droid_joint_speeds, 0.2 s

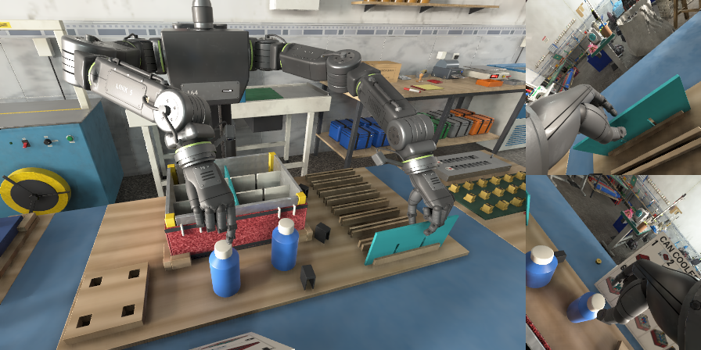R joints 97 16 -107 61 80 -48 39, 698 -57 171, 1 0 -100, 97 26 1, 31, tips 13 9 105, 13 69 105, 5 36 62, -8 34 56, -18 33 50. L joints 89 34 -114 42 97 -33 17, 736 357 106, 6 0 -100, -99 -8 -6, 12, tips 13 -22 105, 13 -57 105, 6 -37 63, -8 -34 55, -18 -32 50. Torso joints 730. Base. Camera 1034 -86 482, -82 25 -52, 28 96 1

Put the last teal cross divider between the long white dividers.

[0.00, 0.00, 0.00, 0.00, 0.00, 0.00, 0.00, 0.61, 0.000, 0.000, 0.000, 0.000, 0.000, 0.000, 0.000, 0.000, 0.000, 0.000, 0.000, 0.000, 0.000, 0.000, 0.000, 0.00, 0.00, -0.01, 0.01, -0.01, 0.00, 0.02, 0.85, 0.000, 0.000, 0.000, 0.000, 0.000, 0.000, 0.000, 0.000, 0.000, 0.000, 0.000, 0.000, 0.000, 0.000, 0.000, 0.000, 0.000, 0.000, 0.00]
